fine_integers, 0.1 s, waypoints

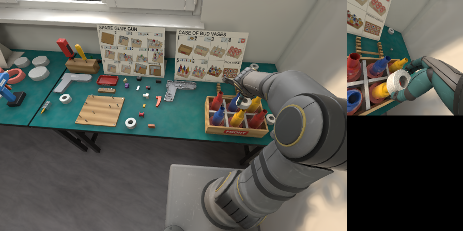R 453 -111 233, 0 0 -100, 62 -78 0, 52, tips 13 6 104, 18 70 105, 3 70 106. Base. Head 4 57. Camera 9 164 770, 54 4 -84, 7 -100 0
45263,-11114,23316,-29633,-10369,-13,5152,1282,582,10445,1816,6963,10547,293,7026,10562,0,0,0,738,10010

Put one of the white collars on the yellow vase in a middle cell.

45012,-13138,20316,-29915,-9530,-77,3667,1253,1265,10438,1800,6480,10533,333,6812,10540,-69,18,-1,614,10010
